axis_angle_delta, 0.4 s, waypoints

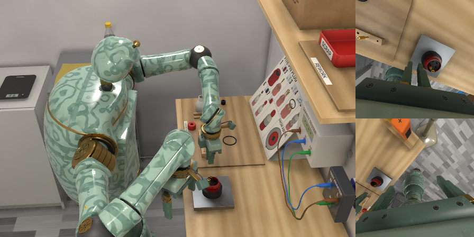R 334 -334 312, 0 0 -100, -50 -87 0, 110. L 424 25 126, -1 0 -100, 28 -96 0, 14. Base. Camera 386 -1090 1216, -6 78 -63, 100 6 -2

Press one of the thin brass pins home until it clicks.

right position: 0.0 0.0 0.0; rotation: 0.43 0.06 0.90 0.3
left position: 0.4 -4.3 -1.6; rotation: -0.02 0.00 1.00 9.5
base: 0.0 0.0 0.0
